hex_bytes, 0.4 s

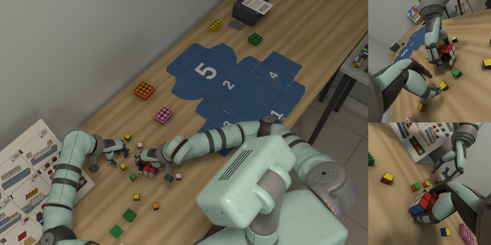R -127 1148 557, -7 100 2, -92 -7 37, 50, tips 12 9 104, 20 71 105, 5 71 105. L -222 1124 574, 7 99 -9, -79 1 -62, 18, tips 13 -18 105, 13 -61 105, 5 -37 62. Base. Camera 1185, -1 84 54, 100 1 0

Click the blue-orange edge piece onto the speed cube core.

80173F7A732782B7F89208037F280C8008008008008008007EC7F080B8027F680CC44800800800800800800800800800800800800
